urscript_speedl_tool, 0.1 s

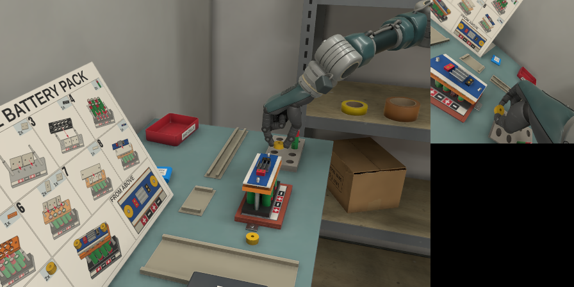R 144 427 886, 0 100 0, -96 0 28, 8, tips 15 31 124, 15 62 125, 6 45 63, -10 43 56, -22 41 51. Base. Camera 517, 0 44 90, 100 0 0

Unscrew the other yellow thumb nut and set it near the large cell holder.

speedl(in_tool([0.002, -0.004, 0.171, 0.00, 0.00, 0.00]), a=5)
rq_move(255)
set_thumb([0.000, 0.000, 0.000])
set_index([0.000, 0.000, 0.000])
set_middle([0.000, 0.000, 0.000])
set_ring([0.000, 0.000, 0.000])
set_little([0.000, 0.000, 0.000])
set_base([0.000, 0.000, 0.00])
